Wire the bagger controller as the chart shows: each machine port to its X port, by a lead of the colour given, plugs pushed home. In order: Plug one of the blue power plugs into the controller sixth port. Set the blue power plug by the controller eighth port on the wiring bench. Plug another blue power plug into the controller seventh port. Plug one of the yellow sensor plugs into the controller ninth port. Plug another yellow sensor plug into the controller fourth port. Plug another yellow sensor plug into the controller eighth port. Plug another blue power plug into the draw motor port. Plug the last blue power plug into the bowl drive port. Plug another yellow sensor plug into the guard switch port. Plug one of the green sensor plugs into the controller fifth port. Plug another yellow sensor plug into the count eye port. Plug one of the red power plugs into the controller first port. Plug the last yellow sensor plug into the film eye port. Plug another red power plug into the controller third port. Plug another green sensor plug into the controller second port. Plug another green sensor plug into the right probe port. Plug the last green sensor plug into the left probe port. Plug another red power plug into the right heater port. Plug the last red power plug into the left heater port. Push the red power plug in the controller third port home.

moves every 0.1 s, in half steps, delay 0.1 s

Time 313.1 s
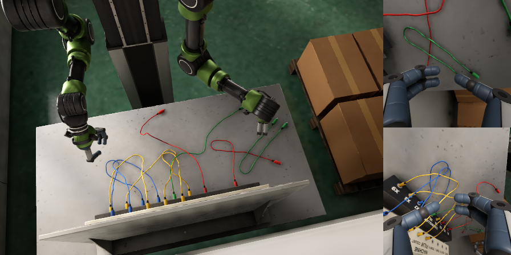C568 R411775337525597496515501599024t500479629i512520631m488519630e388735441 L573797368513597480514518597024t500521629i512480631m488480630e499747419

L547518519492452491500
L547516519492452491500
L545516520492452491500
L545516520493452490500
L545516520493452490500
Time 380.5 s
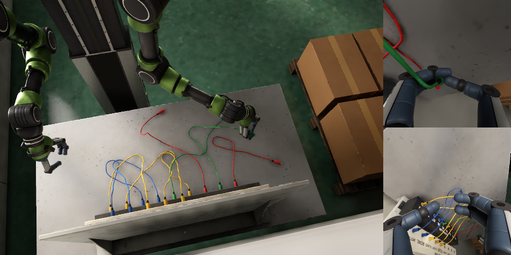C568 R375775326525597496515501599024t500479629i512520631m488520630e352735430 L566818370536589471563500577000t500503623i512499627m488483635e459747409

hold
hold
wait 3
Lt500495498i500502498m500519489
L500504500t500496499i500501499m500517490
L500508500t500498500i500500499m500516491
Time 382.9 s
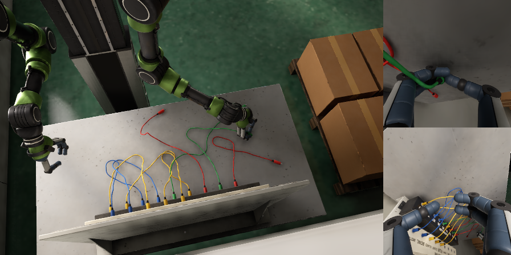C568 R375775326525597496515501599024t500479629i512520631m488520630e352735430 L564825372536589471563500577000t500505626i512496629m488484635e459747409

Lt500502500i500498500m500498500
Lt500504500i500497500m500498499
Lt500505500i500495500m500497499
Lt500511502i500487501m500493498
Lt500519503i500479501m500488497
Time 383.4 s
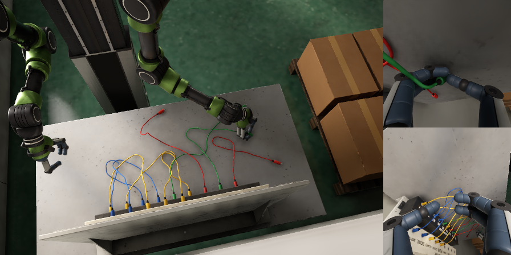C568 R375775326525597496515501599024t500479629i512520631m488520630e352735430 L564825372536589471563500577004t500508626i512493629m488481635e459747409

Lt500520503i500479501m500488497
Li500486501m500493498
Lt500507501
Lt500503500m500500499
Lt500502500
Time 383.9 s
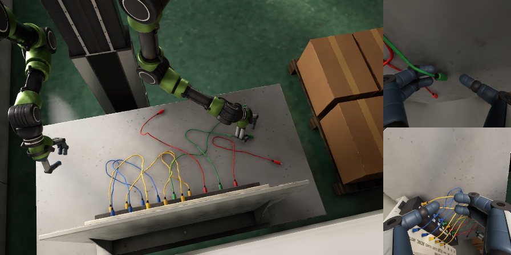C568 R375775326525597496515501599024t500479629i512520631m488520630e352735430 L564825372536589471563500577044t500530629i512470630m488469631e459747409

hold
hold
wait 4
L497498499
L496498498
L494498495
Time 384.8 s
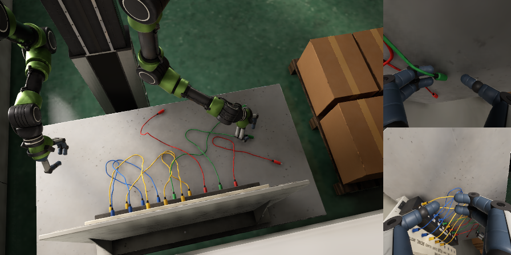C568 R375775326525597496515501599024t500479629i512520631m488520630e352735430 L564825372536589471563500577046t500532629i512469630m488469631e459747409

L493498493
L492496491
L492494491
L492490491
L493488493
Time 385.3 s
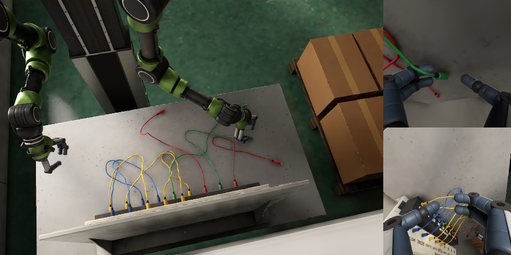C568 R375775326525597496515501599024t500479629i512520631m488520630e352735430 L563824370536589471563500577046t500532629i512469630m488469631e459747409

L495490493
L498494497
hold
hold
hold
Lt500506507i500494507m500494507
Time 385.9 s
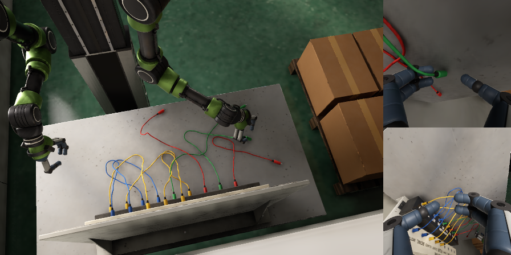C568 R375775326525597496515501599024t500479629i512520631m488520630e352735430 L562823369536589471563500577046t500532629i512469630m488469631e458747410

Lt500511516i500487516m500487516
Lt500516514i500482514m500482514
Lt500512508i500487508
Lt500509503i500493502
Lt500504501i500495501
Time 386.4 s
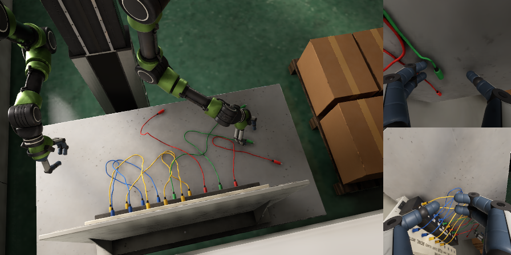C568 R375775326525597496515501599024t500479629i512520631m488520630e352735430 L562823369536589471563500577079t500548645i512453646m488451646e458747410

Lm500499500
Li500495501
L497502499502496499500
L499500498504488502500
L499500496505480504500i500497500
L502498492506470508500
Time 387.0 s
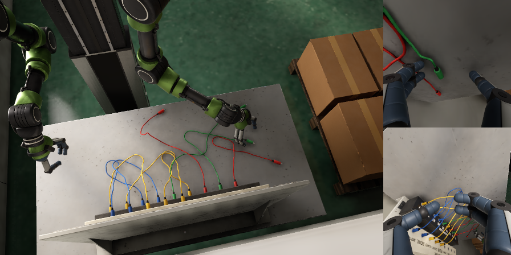C568 R375775326525597496515501599024t500479629i512520631m488520630e352735430 L562822369536589472562500579086t500552646i512448647m488449646e459747410

L502498489507462510500
L504494488506456513500
L504492488507454514500i500502500
L502492489506454515500
L501492487506454515500
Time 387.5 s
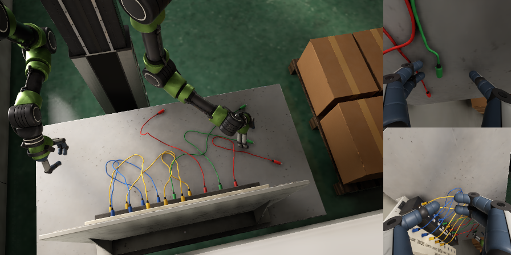C568 R375775326525597496515501599024t500479629i512520631m488520630e352735430 L562822367535592485539500592087t500552646i512447647m488449646e467747405

L502492489503454515500
L504492488503456515500i500501500
L503492491503458515500
L503494491502462513500
L503494493501468512500
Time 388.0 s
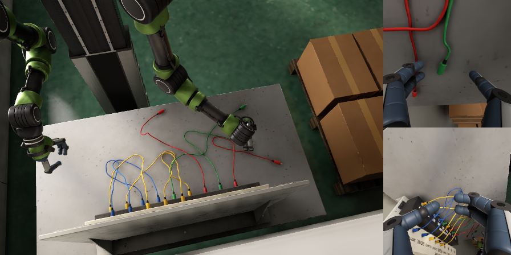C568 R375775326525597496515501599024t500479629i512520631m488520630e352735430 L563821365528596498507500600086t500552646i512448647m488449646e478746397

L501496494498476508500
L499496498499486506500
hold
hold
hold
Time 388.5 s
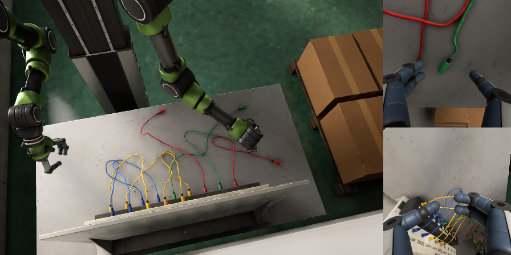C568 R375775326525597496515501599024t500479629i512520631m488520630e352735430 L563820364523597502491500600086t500552646i512448647m488449646e484745393

hold
hold
hold
L499500503
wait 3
L498498501500504500500t500494500i500505500m500506500
L497498499500510500500t500488493i500511495m500512493
L499496498500520500500t500488491i500511493m500512491
L499496498500526500500t500486485i500513486m500514485
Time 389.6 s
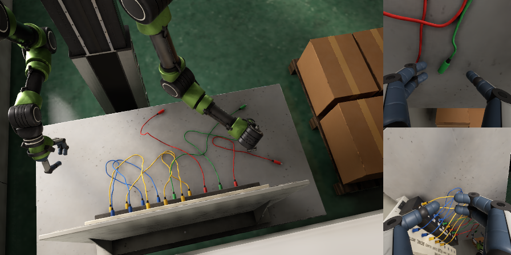C568 R375775326525597496515501599024t500479629i512520631m488520630e352735430 L563820364522597501494500600069t500543642i512457644m488459643e483745394

L501494497500530500500t500488490i500512488m500512490
L499494498500532500500t500489494i500511492m500511494
L499494498500534500500t500490498i500510497m500510499
L499494498499534498500i500506499m500506499
L501494497499532498500t500494499i500506499m500505499
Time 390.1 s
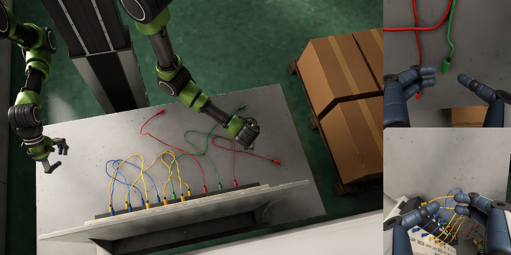C568 R375775326525597496515501599024t500479629i512520631m488520630e352735430 L563820363522598497516500599033t500525630i512474631m488476631e480746396

L499494498500528500500t500497499i500502499m500502499
L499494498500526500500t500492496i500506498m500506498
L499496498500522500500t500498499i500502500m500501500
L499498498500516500500t500493497i500505498m500505498
Lt500503502i500500501m500499501
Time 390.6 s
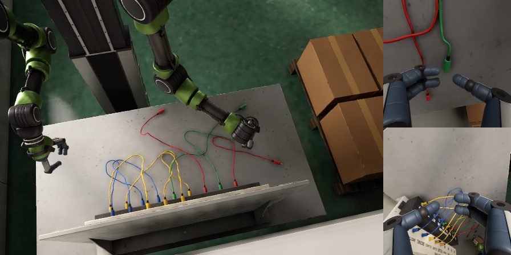C568 R375775326525597496515501599024t500479629i512520631m488520630e352735430 L563819362521598492535500594021t500518628i512480630m488481630e477747398

hold
hold
hold
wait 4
L495516503499500498500
L492532506499498498500
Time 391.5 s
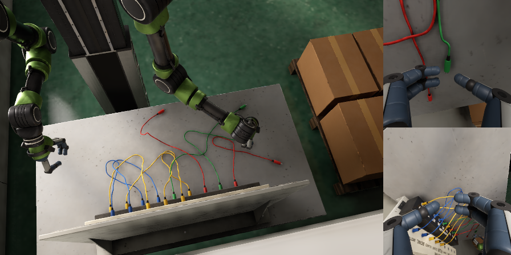C568 R375775326525597496515501599024t500479629i512520631m488520630e352735430 L563819362521598492537500593024t500521629i512480631m488480630e476747399

L489542505
L492540503
L497532502
L498524501
hold
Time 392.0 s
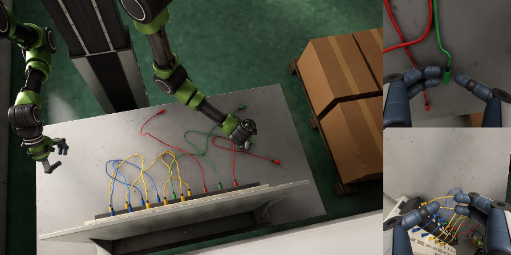C568 R375775326525597496515501599024t500479629i512520631m488520630e352735430 L562827363521597492536500593024t500521629i512480631m488480630e476747399

L498506501
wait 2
Lt500496500i500503501m500504500
Lt500495500i500504501m500505500
Lt500495500i500504501
Lt500495500i500504501m500505500
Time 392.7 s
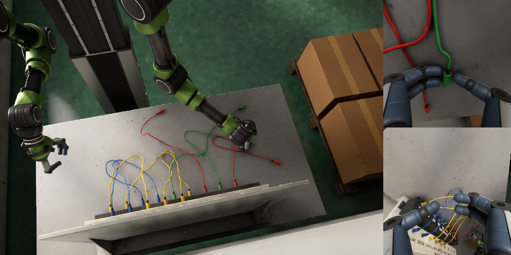C568 R375775326525597496515501599024t500479629i512520631m488520630e352735430 L562828363521597491537500593018t500518629i512483630m488483630e477747398

Lt500495500i500504501m500505500
Lt500495500i500504501m500505500
Lt500501500i500504501m500499500
Lt500499499i500501500m500501499
Lt500494496i500503498m500505497
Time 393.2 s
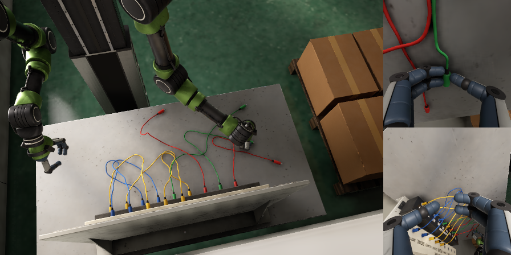C568 R375775326525597496515501599024t500479629i512520631m488520630e352735430 L562827363521597491537500593008t500513630i512488630m488487631e477747398

Lt500490494i500504497m500507496
Lt500490494i500506497m500508496
hold
Lt500492496
hold
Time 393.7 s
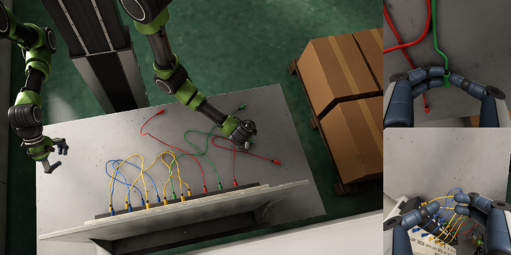C568 R375775326525597496515501599024t500479629i512520631m488520630e352735430 L562828363521597491537500593006t500511627i512488630m488488630e477747398

hold
L498484501t500488492i500510495m500512494
L498466501t500484488i500513492m500515491
L496444501499502498500i500514492
L493428500499504498500
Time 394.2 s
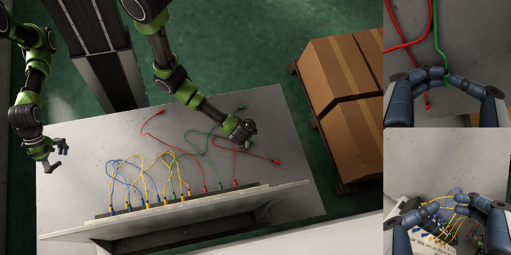C568 R375775326525597496515501599024t500479629i512520631m488520630e352735430 L562825363521597492537500593004t500509626i512488630m488488631e476747399

L486406497500514500500
L478390496500526500500
L467380494503536501500
L454378490503542501500
L434388482503546501500
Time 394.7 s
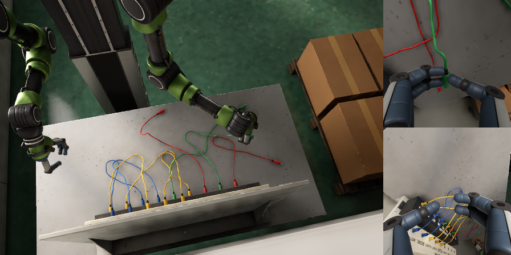C568 R375775326525597496515501599024t500479629i512520631m488520630e352735430 L558804362520597489550500587004t500509626i512488630m488488631e470747403

L415402476503548501500
L396420469503548501500
L387434466501548502500
L382446462501548502500
L380454459501548502500
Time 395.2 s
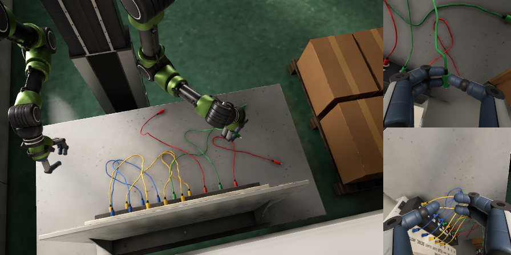C568 R375775326525597496515501599024t500479629i512520631m488520630e351735430 L539786356516598485576498565004t500509626i512488630m488488631e459747413

L379462454501548502500
L381468446501548502500
L388476432501548502500
L397484418503548501500
L417496400503548501500
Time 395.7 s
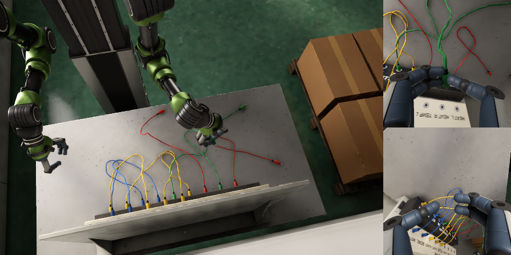C568 R375775326525597496515501599024t500479629i512520631m488520630e352735430 L515779345510598482593497536004t500509626i512488630m488488631e457745424

L435508384501546502500
L457520374501538502500
L474528370499526503500
L486532376498514501500
L492532389
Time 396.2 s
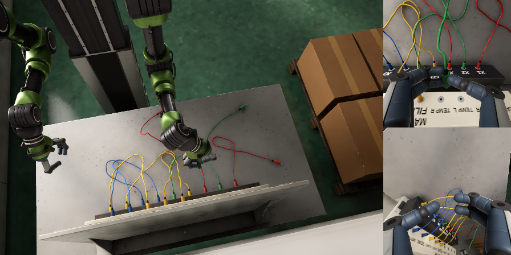C568 R375775326525597496515501599024t500479629i512520631m488520630e351735430 L504781321505598482599497510004t500509626i512488630m488488631e465747413

L497530410
L500528430
L503524447
L503520462
L501512477
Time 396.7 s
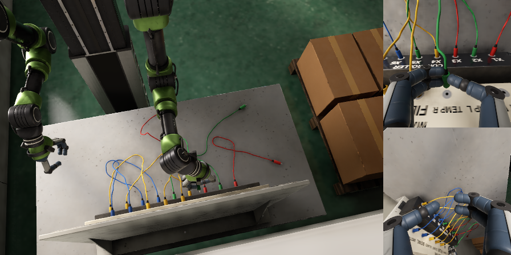C568 R375775326525597496515501599024t500479629i512520631m488520630e351735430 L504788303505598481600497508004t500509626i512488630m488488631e468747397

L502506492
hold
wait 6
L500498500
L502498496498500501500
L503496493496500501500
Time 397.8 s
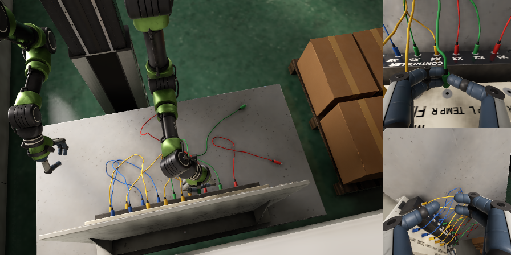C568 R375775326525597496515501599024t500479629i512520631m488520630e352735430 L504789301504598481600497508004t500509626i512488630m488488631e468747395

L503496491496498501500
L503496491494498499500
L503498491
L502498492496498501500
L502498492
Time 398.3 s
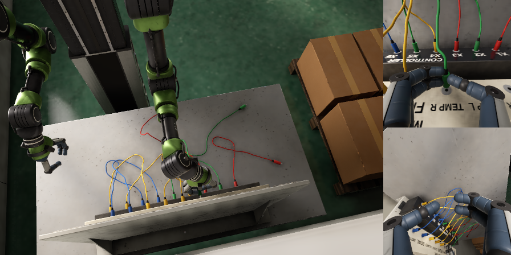C568 R375775326525597496515501599024t500479629i512520631m488520630e352735430 L505789299505598478600497509004t500509626i512488630m488488631e469747394

L502498492
L503500491
L502500489
L502498489
L502496489
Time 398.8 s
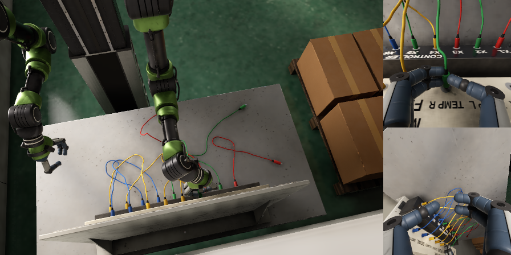C568 R375775326525597496515501599024t500479629i512520631m488520630e352735430 L505789297504597477599498510004t500509626i512488630m488487631e469746392

L503494486
hold
L502496489
hold
hold
hold
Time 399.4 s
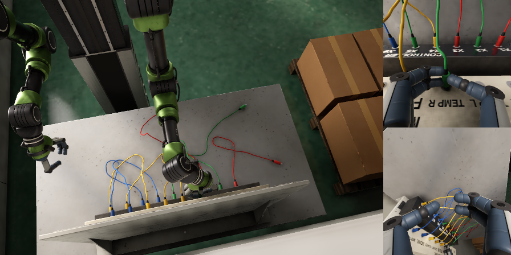C568 R375775326525597495515501599024t500479629i512520631m488520630e351735430 L505789296504597478599498510004t500509626i512488630m488487631e469746390

L502496489
L501496484
L502494482
L502494479
L504494478
L502494479
hold
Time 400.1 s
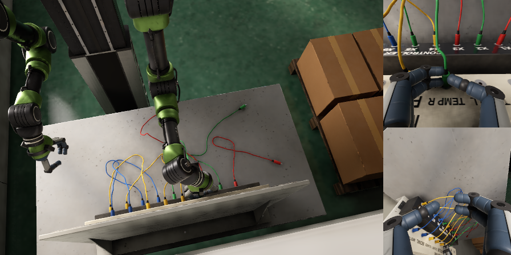C568 R375775326525597495515501599024t500479629i512520631m488520630e352735430 L506789295504597478599498510004t500509626i512488630m488487631e470746389

L504494481
hold
hold
L500494493t500486491
L498494504t500492495i500509494m500510493
L499494506t500503500i500500498m500501497
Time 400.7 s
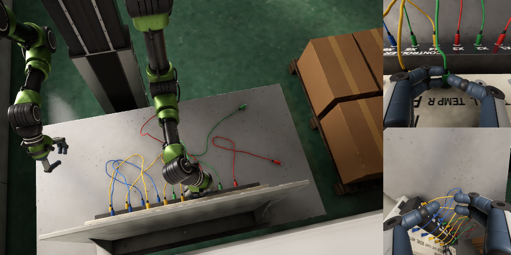C568 R375774327525597495515501599024t500479629i512520631m488520630e352735430 L506789295504597478599498510004t500509626i512488630m488487631e470746389

Lt500511503i500493500m500493499
Lt500513504i500492501m500492500
L499494506i500492501
L497482517t500504502i500496501
L499466530t500501500i500499500m500499500
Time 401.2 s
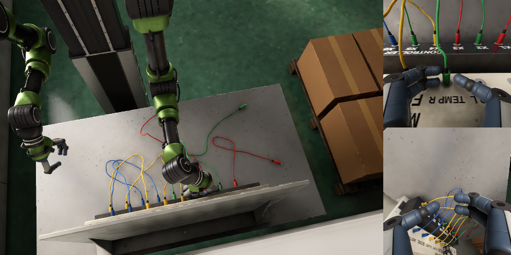C568 R375775326525597496515500599024t500479629i512520631m488520630e352735430 L505788295504597477599498510023t500521629i512480630m488481630e469746390

L505454553500494500500i500501500
L515454575500486500500t500499500
L525472590500474500500
L533496594500462500500
L538512590500454500500
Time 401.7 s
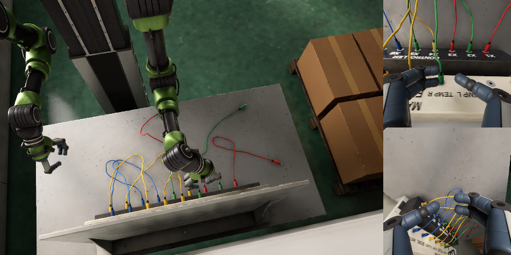C568 R375775326525597496515500599024t500479629i512520631m488520630e352735430 L507781305506597477599498516024t500521630i512480631m488480630e468747397

L539520585500452500500
L539522582500452500500
L539524582500450500500
L539522582501450502500
L538522580501450502500
